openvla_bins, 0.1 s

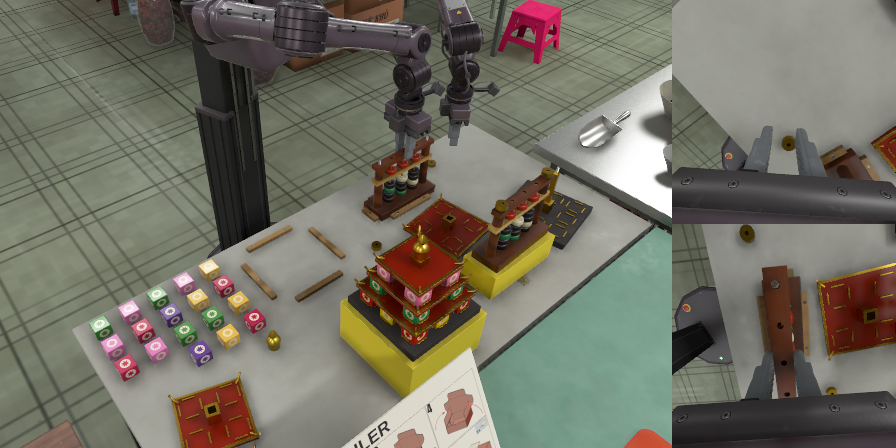R 166 -179 1434, 0 72 69, 63 54 -56, 21. L 318 -235 1598, 0 74 68, -2 68 -74, 26. Base. Camera 1812, 0 -74 -67

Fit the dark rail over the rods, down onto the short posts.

128 128 128 127 129 128 0 128 128 128 128 128 128 60 128 128 128
